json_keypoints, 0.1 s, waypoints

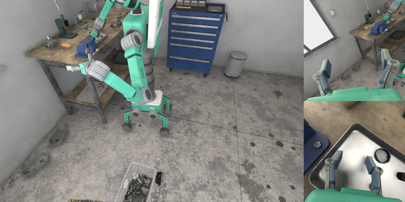R 567 -119 924, 59 19 -79, 30 -95 -1, 62. L 226 585 1138, 80 -55 -23, -58 -80 -14, 116. Base. Camera -302 1284 1611, 14 -70 -70, -98 -17 -2
{"right": {"points": [497.0, -141.9, 1018.3, 555.2, -80.2, 924.0, 579.7, -158.3, 923.6]}, "left": {"points": [130.0, 650.7, 1166.3, 186.6, 530.6, 1128.9, 266.2, 639.3, 1147.4]}, "base": [0.0, 0.0, 0.000]}

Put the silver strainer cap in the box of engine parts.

{"right": {"points": [499.6, -144.9, 1038.6, 557.7, -83.3, 944.2, 582.3, -161.4, 943.9]}, "left": {"points": [129.9, 650.6, 1165.9, 186.5, 530.5, 1128.4, 266.1, 639.2, 1147.1]}}
